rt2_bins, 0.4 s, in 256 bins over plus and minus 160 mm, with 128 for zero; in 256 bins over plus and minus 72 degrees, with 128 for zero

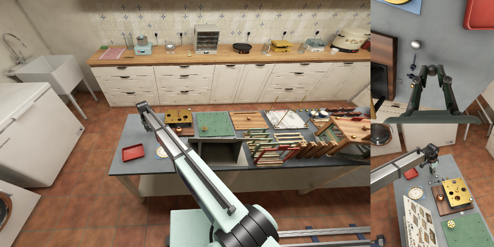R 744 419 69, 0 -1 -100, -31 95 0, 23. Base. Head -2 48. Camera 34 167 900, 67 -3 -74, -4 -100 0

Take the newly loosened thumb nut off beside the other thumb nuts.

0 128 128 101 128 128 111 255 128 128 128 128 128
